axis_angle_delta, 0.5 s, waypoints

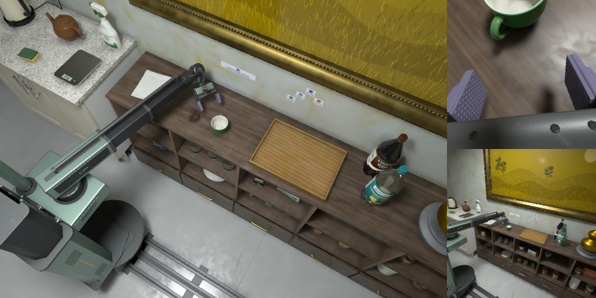R 769 -308 353, -40 -65 -65, -85 53 0, 94. Base. Camera -58 -882 1764, 40 24 -89, 51 -86 0

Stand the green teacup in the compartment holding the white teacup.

position: -0.6 -4.3 -0.6; rotation: 0.12 -0.10 -0.99 16.3
base: 0.0 0.0 0.0
